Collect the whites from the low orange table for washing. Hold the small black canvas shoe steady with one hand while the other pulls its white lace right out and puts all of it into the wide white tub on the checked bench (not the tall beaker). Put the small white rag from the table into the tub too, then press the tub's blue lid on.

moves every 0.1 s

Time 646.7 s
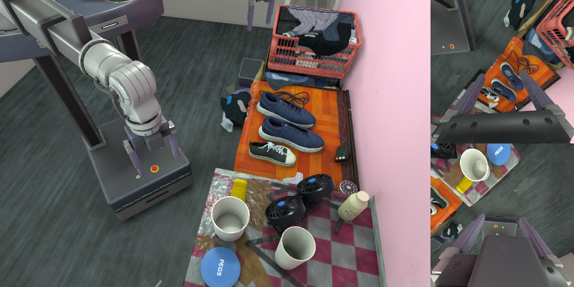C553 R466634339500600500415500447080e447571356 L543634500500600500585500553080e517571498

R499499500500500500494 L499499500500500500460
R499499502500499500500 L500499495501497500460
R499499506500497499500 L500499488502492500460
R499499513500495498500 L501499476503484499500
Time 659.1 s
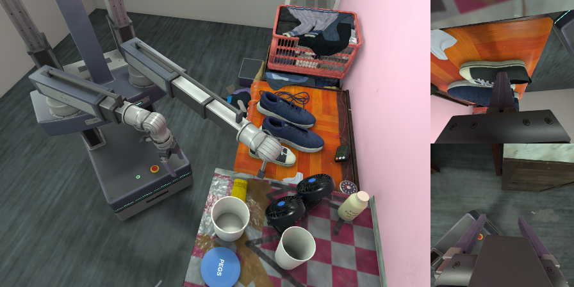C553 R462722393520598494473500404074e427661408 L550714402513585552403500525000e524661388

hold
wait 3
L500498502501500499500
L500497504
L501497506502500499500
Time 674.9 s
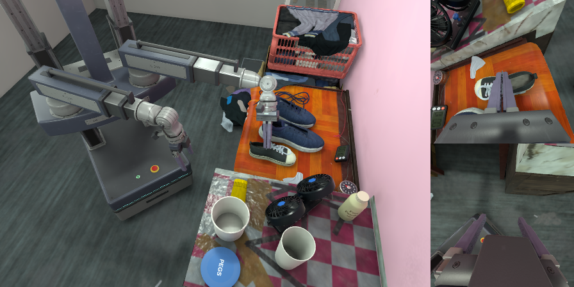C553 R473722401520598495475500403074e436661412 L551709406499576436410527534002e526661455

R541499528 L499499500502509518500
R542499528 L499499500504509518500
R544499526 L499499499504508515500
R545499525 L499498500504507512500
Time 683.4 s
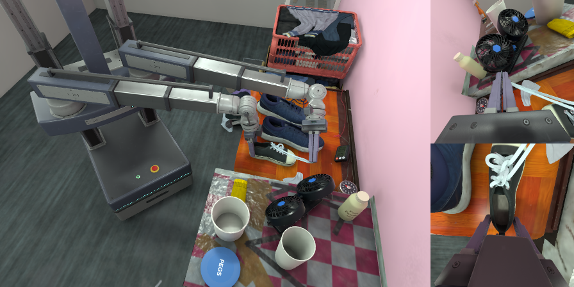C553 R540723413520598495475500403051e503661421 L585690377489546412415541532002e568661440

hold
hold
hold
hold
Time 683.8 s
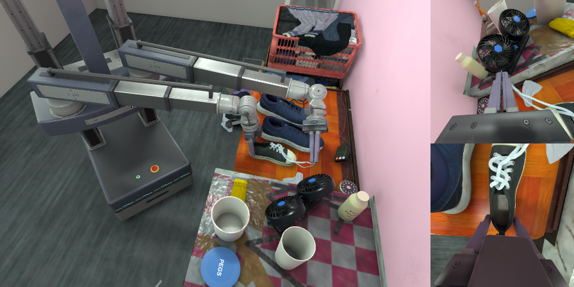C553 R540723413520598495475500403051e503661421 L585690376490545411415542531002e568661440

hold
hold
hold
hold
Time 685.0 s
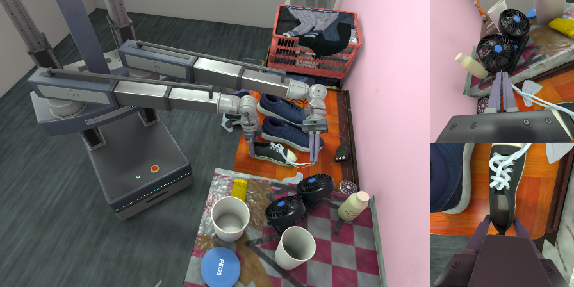C553 R540723413520598495475500403051e503661421 L585690376490545411415542531002e568661440

hold
hold
hold
hold
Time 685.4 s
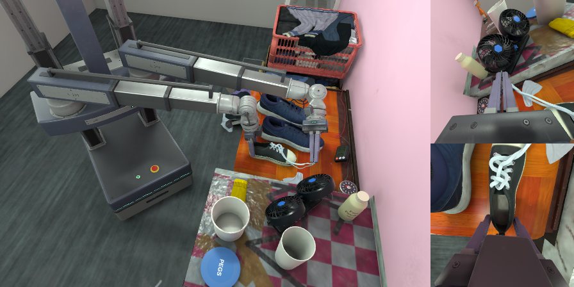C553 R540723413520598495475500403051e503661421 L585690376490545411415542531002e568661440

hold
hold
hold
hold
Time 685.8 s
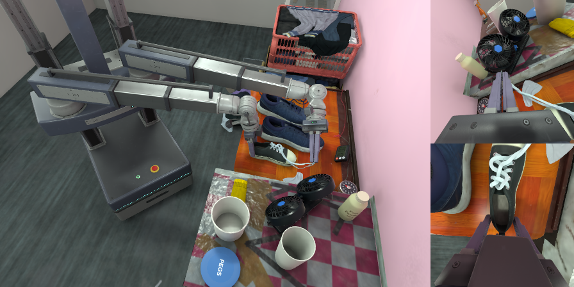C553 R540723413520598495475500403051e503661421 L585690376490545411415542531002e568661440

hold
L498493503497499500500
L496487508494499501500
L492477516490498503500
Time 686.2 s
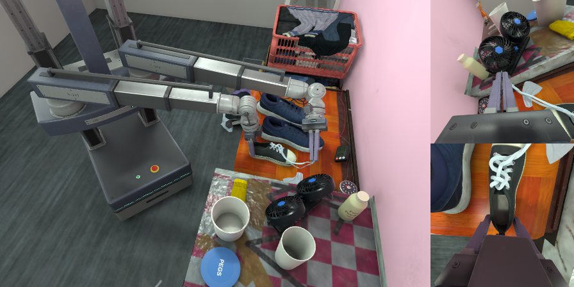C553 R540723413520598495475500403051e503661421 L585688378490542410414542529002e567661442

L489469523486497504500
L486464531484496505500
L486463538484497505500
L486467544485497504500
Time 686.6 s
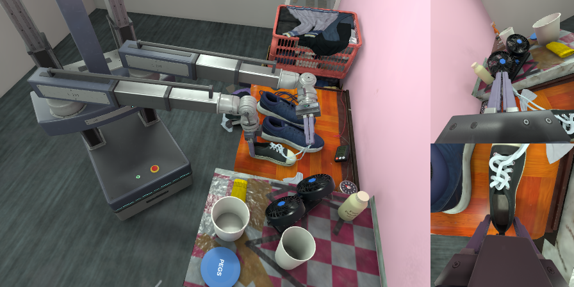C553 R540723413520598495475500403051e503661421 L580676389492523403410541517002e561661456

L486471549487497504500
L485477552490497504500
L484482553492498504500
L483489554496498504500
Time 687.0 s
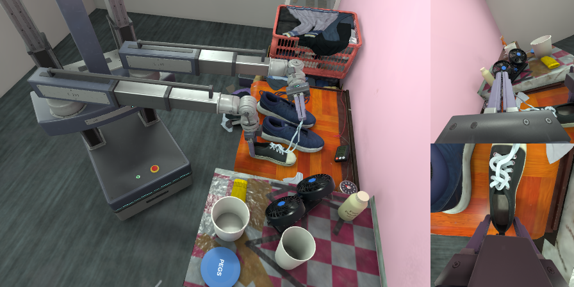C553 R540723413520598495475500403051e503661421 L575667410496509400408538507002e553661475

L482496554499498503500
L481504554503497503500
L480510553505497503500
L480519550509498503500
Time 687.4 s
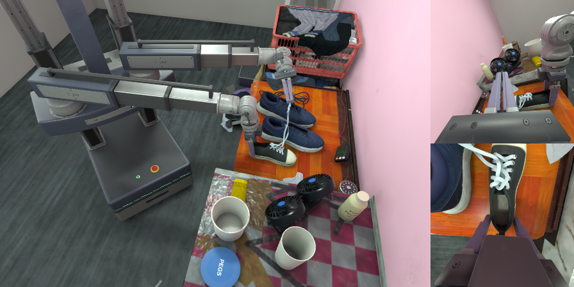C553 R540723413520598495475500403051e503661421 L568668431499510401406534504002e543661493

L479526547513499503500
L480532539516499503500
L482535532517498502500
L486533521517499501500
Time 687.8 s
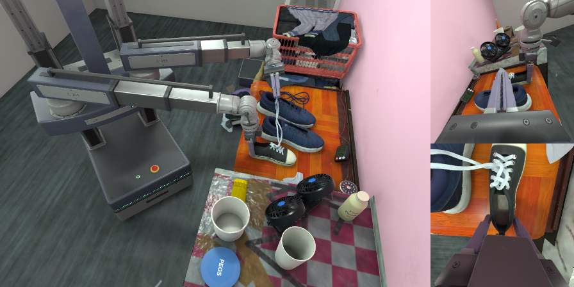C553 R540723413520598495475500403051e503661421 L560680448501529404405529508002e535661504

L490529512515499501500
L495521504511500501500
L497513500507500500500
hold
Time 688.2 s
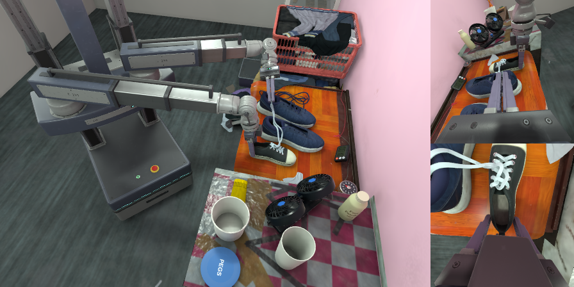C553 R540723413520598495475500403051e503661421 L558689451501544410404526512002e532661504

L499501499502500500500
hold
hold
L499498500
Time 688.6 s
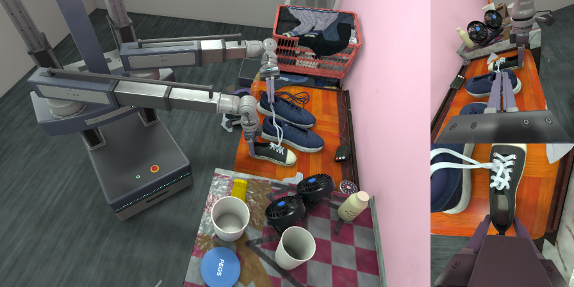C553 R540723413520598495475500403051e503661421 L558690451501545411404526512002e532661504

hold
hold
hold
L499498499500500500500
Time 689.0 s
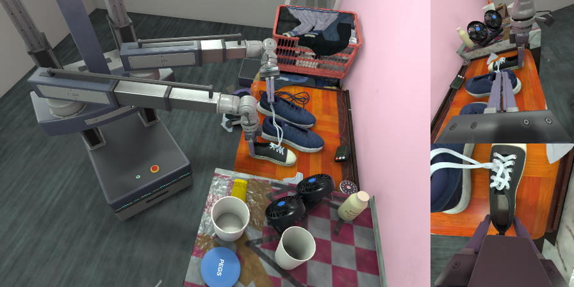C553 R540723413520598495475500403051e503661421 L558690451501545411404526512002e532661504

hold
hold
L500495502498500500500
L500490504496500500500
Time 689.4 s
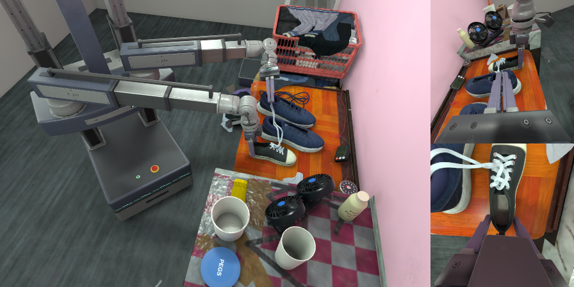C553 R540723413520598495475500403051e503661421 L558689451501544410404526512002e532661504

L500484508493500500500
L499479510490500499500
L499475512489500499500
L499475512489500500500
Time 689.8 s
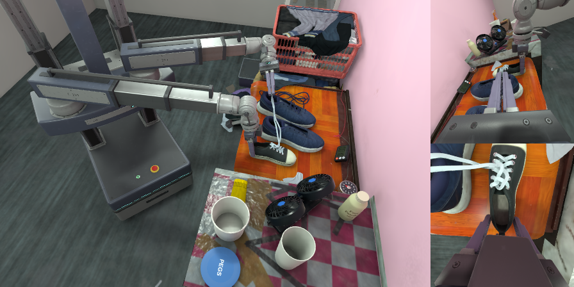C553 R540723413520598495475500403051e503661421 L558681455501532405404528508002e532661510

L499479509491500500500
L499484506493500500500
L499491503
hold
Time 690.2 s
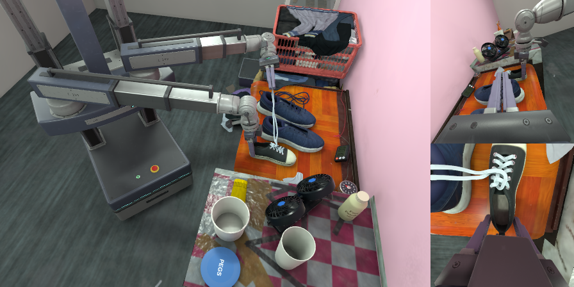C553 R540723413520598495475500403051e503661421 L558677458501524403404528506002e532661513

hold
hold
hold
hold
hold
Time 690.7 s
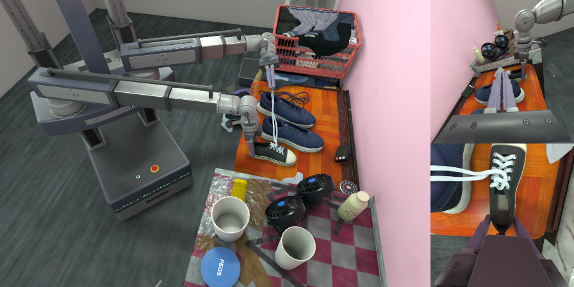C553 R540723413520598495475500403051e503661421 L558677458501524403404528506002e532661514

hold
L497504498502500500500
L493510497506500500500
L488519496510500500500
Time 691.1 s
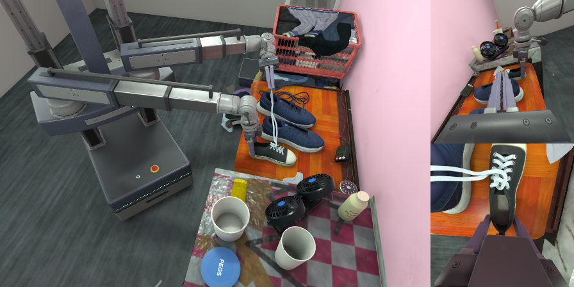C553 R540723413520598495475500403051e503661421 L557678457501527404404528507002e531661513

L485526495514500500500
L484530495516500500500
L484530495516500500500
L487523496513500500500
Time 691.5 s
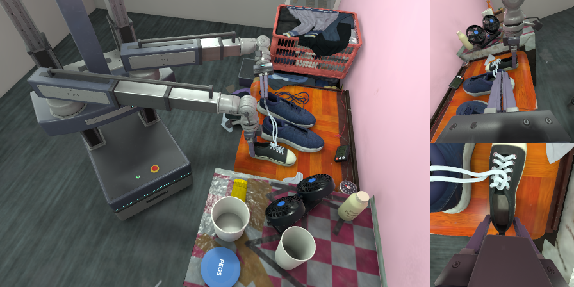C553 R540723413520598495475500403051e503661421 L551690456501545411404526512002e525661508

L490516497509500500500
L495507499505500500500
L498502500
hold
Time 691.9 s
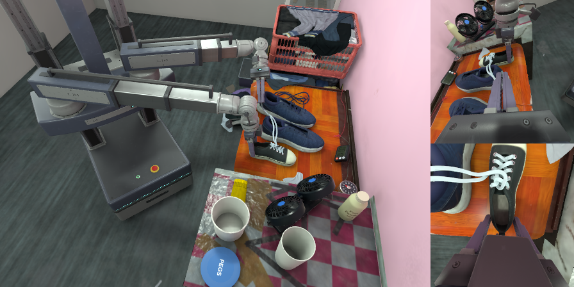C553 R540723413520598495475500403051e503661421 L548694455501552415404525514002e523661505

hold
hold
hold
L499498499500500500528
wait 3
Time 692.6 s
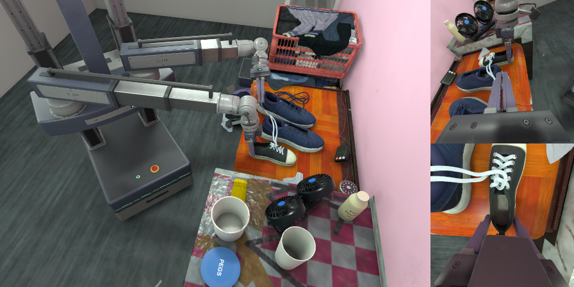C553 R540723413520598495475500403051e503661421 L548694455501552415404525514002e523661505

hold
hold
hold
hold
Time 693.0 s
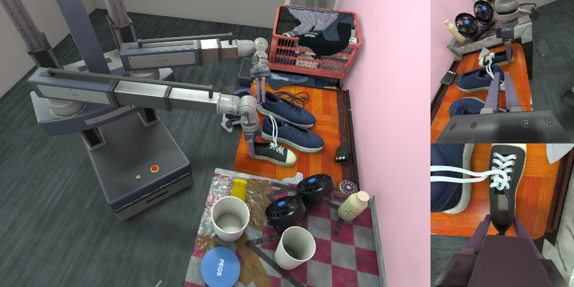C553 R540723413520598495475500403051e503661421 L548694455501552415404525514013e523661505

hold
hold
hold
hold
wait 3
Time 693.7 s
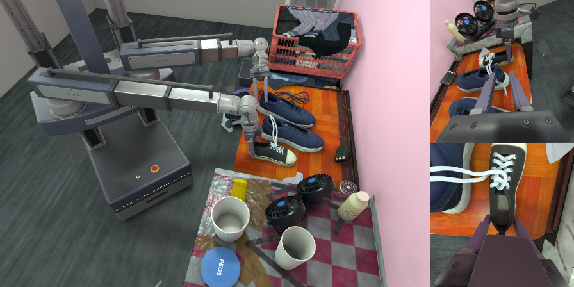C553 R540723413520598495475500403051e503661421 L548694455501552415404525514030e523661505

L502497497499501502500
L504495493498503504500
L508492486497505508500
L511491479497507511500
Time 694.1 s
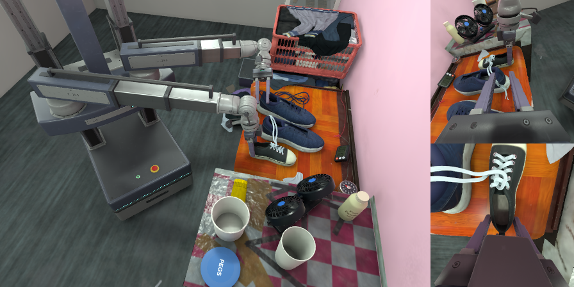C553 R540723413520598495475500403051e503661421 L550693452495550414404520517030e528661503

L513493470499508513500
L513498462502508512500
L511504456505508511500
L510509453508508509500
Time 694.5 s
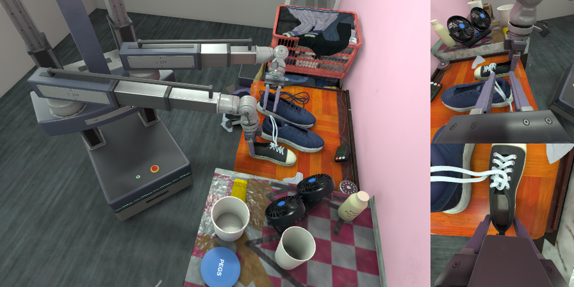C553 R540723413520598495475500403051e503661421 L555693438477550416404503528030e544661491

L509512454510508508500
L507514459512507506500
L504516467512506503500
L501517476512504500500
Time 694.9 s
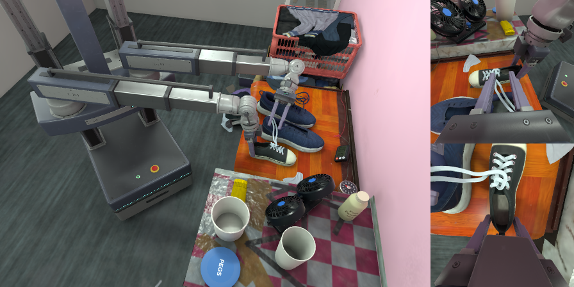C553 R540723413520598495475500403051e503661421 L558698422465559427408490537030e555661471

L500514484510503499500
L500509491506502499500
L500503495503501499500
hold
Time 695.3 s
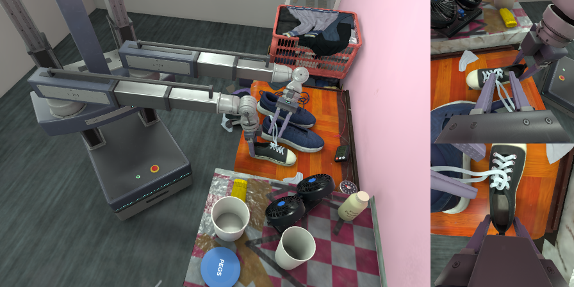C553 R540723413520598495475500403051e503661421 L558703417463566435409487539030e557661463

hold
hold
hold
L501501501501499499482
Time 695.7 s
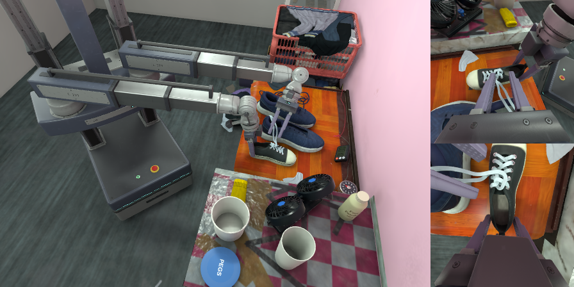C553 R540723413520598495475500403051e503661421 L558703417463566435409488539030e557661463

L502504502503497498500
L504509504505496497500
L506512506507495495500
L507513506508495495500
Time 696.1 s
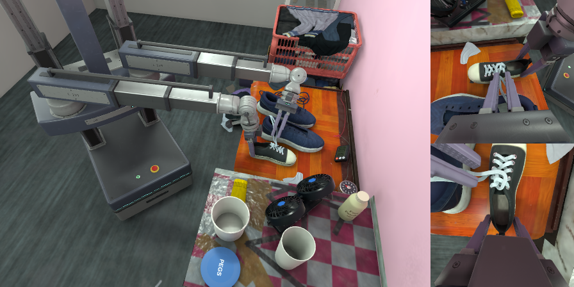C553 R540723413520598495475500403051e503661421 L561707419471573438406490532012e555661463

L506512506508495495500
L504511503508496496500
L501509501507497496500
L500507499506499497500
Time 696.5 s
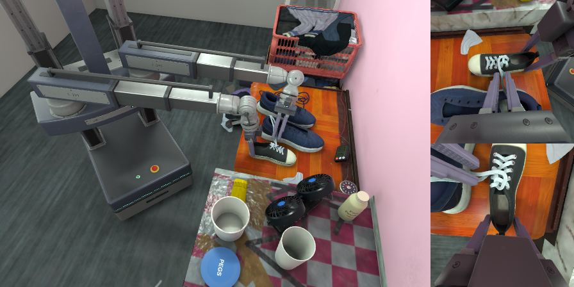C553 R540723413520598495475500403051e503661421 L562712420478580445404492527012e552661461

L499506499505500497500
L499504499504500498500
L499503499503500499500
hold
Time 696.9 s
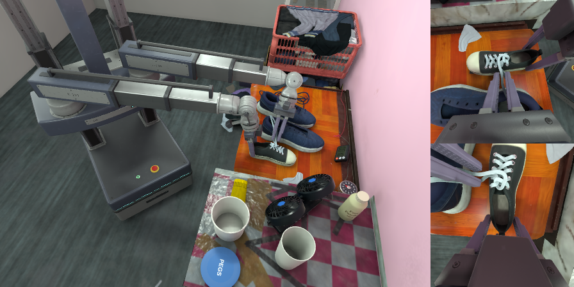C553 R540723413520598495475500403051e503661421 L562714420479584449404492526012e550661458

hold
hold
L499499500500500500488
hold
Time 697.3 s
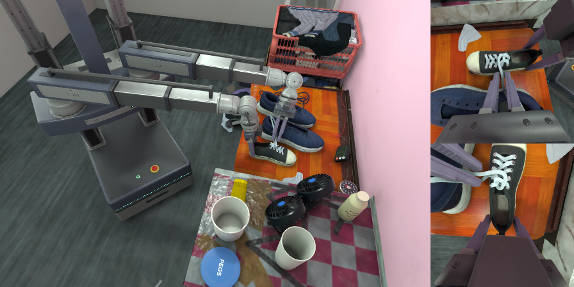C553 R540723413520598495475500403051e503661421 L562714420479584449404492526012e550661458

hold
hold
hold
hold
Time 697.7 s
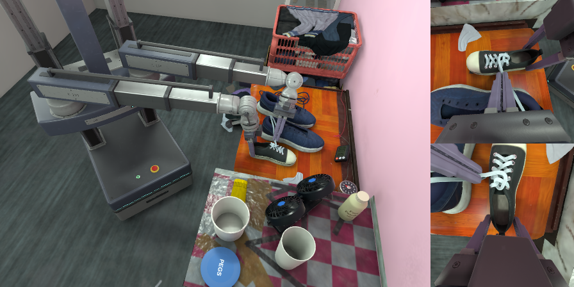C553 R540723413520598495475500403051e503661421 L562714420479584450404492526001e550661458

hold
hold
hold
hold
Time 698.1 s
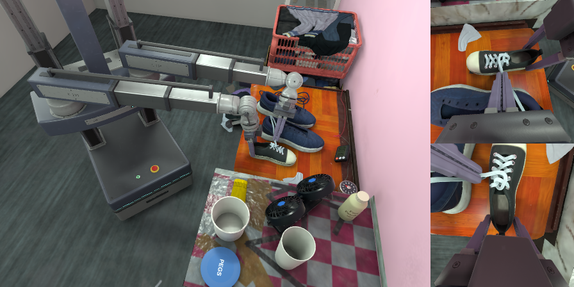C553 R540723413520598495475500403051e503661421 L562714420479584450404492526001e550661458

L499496499498500500500
L499493498496500501500
L498489497493500503500
L498486496491500504500
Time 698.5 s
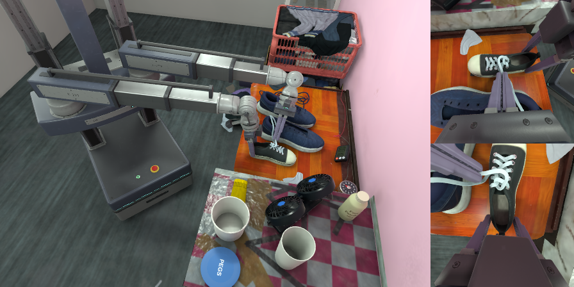C553 R540723413520598495475500403051e503661421 L562711419477580444404492527001e551661459

L498483495490500504500
L498482494489500504500
L497481494489500504500
L495480494489501504500
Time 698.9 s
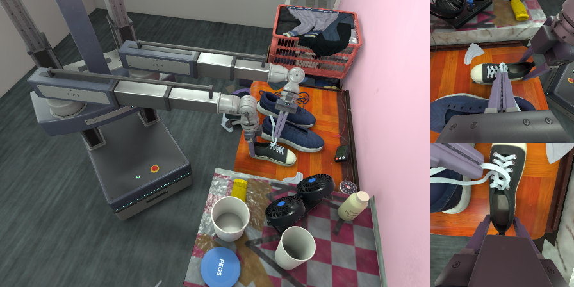C553 R540723413520598495475500403051e503661421 L561705417473569433405490528001e553661463

L494479495488501504500
L494479495488501503500
L493479496489501503500
L492480497490500503500
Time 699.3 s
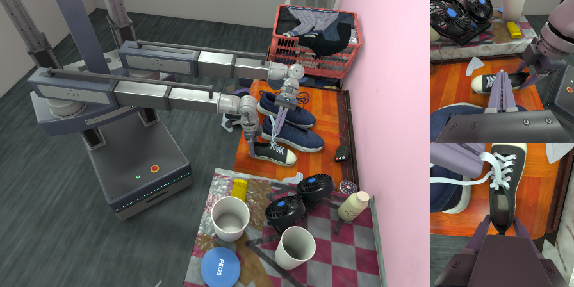C553 R540723413520598495475500403051e503661421 L559697415469557424405490531001e553661467

L489486504493499502500
L486492512497497501500
L485500518501495501500
L486506520504494501500
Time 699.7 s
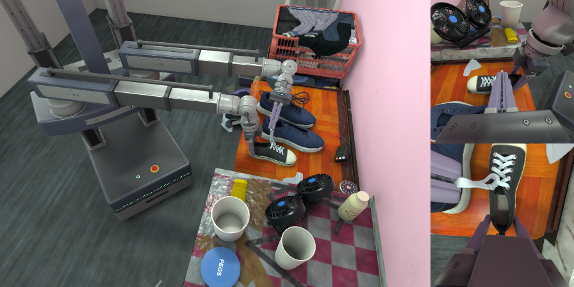C553 R540723413520598495475500403051e503661421 L554696420472554421404489527001e547661472

L489511519507495500500
L493514518509495500500
L495515516510494501500
L496514514510494501500
